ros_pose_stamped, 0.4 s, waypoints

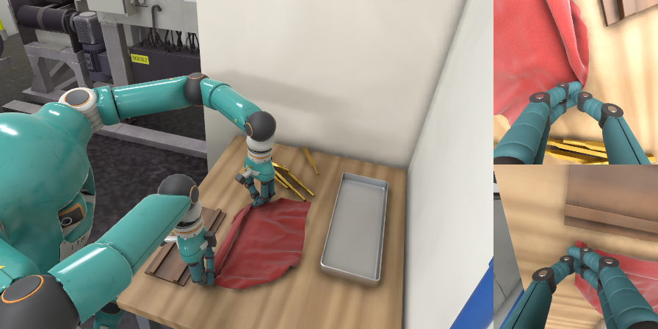R 482 -142 902, 16 -6 -98, 4 100 -5, 0, tips 0 7 141, 12 -4 145, -12 -5 144. L 581 124 898, 0 -1 -100, -77 64 -1, 0, tips 0 -1 144, 12 0 146, -12 -3 146. Base. Camera 606 -624 1583, -6 80 -60, 100 8 1
right_pose: {position: {x: 0.4817, y: -0.1415, z: 0.9023}, orientation: {x: 0.020, y: 0.996, z: -0.027, w: 0.083}}
right_gripper: {position: 0.0000}
right_thumb: {thumb_x: 0.0000, thumb_y: 0.0067, thumb_z: 0.1412}
right_index: {index_x: 0.0115, index_y: -0.0039, index_z: 0.1448}
right_middle: {middle_x: -0.0115, middle_y: -0.0047, middle_z: 0.1439}
left_pose: {position: {x: 0.5812, y: 0.1240, z: 0.8977}, orientation: {x: 0.423, y: -0.906, z: 0.004, w: 0.002}}
left_gripper: {position: 0.0000}
left_thumb: {thumb_x: 0.0000, thumb_y: -0.0008, thumb_z: 0.1442}
left_index: {index_x: 0.0115, index_y: -0.0002, index_z: 0.1461}
left_middle: {middle_x: -0.0115, middle_y: -0.0026, middle_z: 0.1462}
base: {forward: 0.0000, left: 0.0000, turn_left: 0.000}

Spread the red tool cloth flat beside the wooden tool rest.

right_pose: {position: {x: 0.4819, y: -0.1414, z: 0.9023}, orientation: {x: 0.020, y: 0.996, z: -0.027, w: 0.083}}
right_thumb: {thumb_x: 0.0000, thumb_y: 0.0188, thumb_z: 0.1326}
right_index: {index_x: 0.0115, index_y: -0.0187, index_z: 0.1357}
right_middle: {middle_x: -0.0115, middle_y: -0.0170, middle_z: 0.1369}
left_pose: {position: {x: 0.5739, y: 0.1450, z: 0.8943}, orientation: {x: 0.432, y: -0.902, z: 0.004, w: 0.002}}
left_thumb: {thumb_x: 0.0000, thumb_y: -0.0128, thumb_z: 0.1377}
left_index: {index_x: 0.0115, index_y: 0.0107, index_z: 0.1410}
left_middle: {middle_x: -0.0115, middle_y: 0.0074, middle_z: 0.1416}
base: {forward: 0.0000, left: 0.0001, turn_left: 0.000}
